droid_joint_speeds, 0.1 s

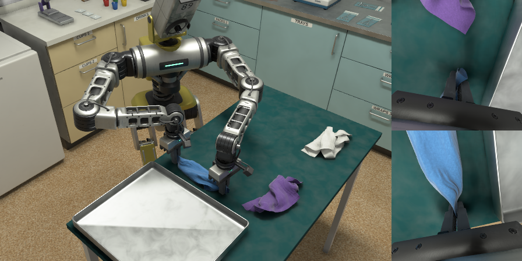R joints 85 32 -95 116 83 -84 58, 361 -79 18, 1 1 -100, 43 -90 0, 5. L joints 85 3 -93 48 89 -85 69, 564 30 18, 0 0 -100, 40 -92 0, 6. Torso joints 365. Base. Camera 1401 -387 1003, -74 27 -62, 34 94 1

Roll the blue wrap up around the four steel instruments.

[0.00, 0.00, 0.00, 0.01, 0.00, 0.00, 0.01, 0.66, 0.00, 0.00, 0.00, 0.02, 0.00, 0.00, 0.01, 0.67, 0.000, 0.000, 0.000, 0.00]
